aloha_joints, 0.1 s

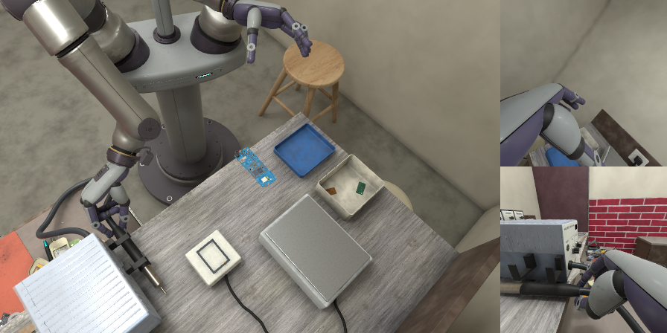R joints -13 45 106 74 -62 0, 592 -245 12, 62 0 -78, 21 -96 17, 0, tips 15 36 136, 24 66 137, 5 35 95, -11 29 84. L joints -49 17 144 82 -93 41, 389 197 244, 97 -5 -23, -8 -99 -12, 106, tips 17 12 136, 28 -115 137, 6 -116 138, -18 -116 134. Camera 908 -76 781, -43 20 -88, 32 95 6
[-0.854, 0.300, 2.519, 1.430, -1.616, 0.719, 1.00, 0.017, 0.012, 0.136, 0.028, -0.115, 0.137, 0.006, -0.116, 0.138, -0.018, -0.116, 0.134, -0.227, 0.786, 1.847, 1.286, -1.079, 0.001, 0.00, 0.015, 0.036, 0.136, 0.024, 0.066, 0.137, 0.005, 0.035, 0.095, -0.011, 0.029, 0.084]

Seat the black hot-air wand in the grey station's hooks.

[-0.854, 0.300, 2.519, 1.430, -1.616, 0.719, 1.00, 0.017, 0.012, 0.136, 0.028, -0.115, 0.137, 0.006, -0.116, 0.138, -0.018, -0.116, 0.134, -0.227, 0.785, 1.847, 1.286, -1.079, 0.000, 0.00, 0.020, 0.065, 0.124, 0.021, 0.038, 0.123, 0.005, 0.033, 0.090, -0.011, 0.028, 0.079]
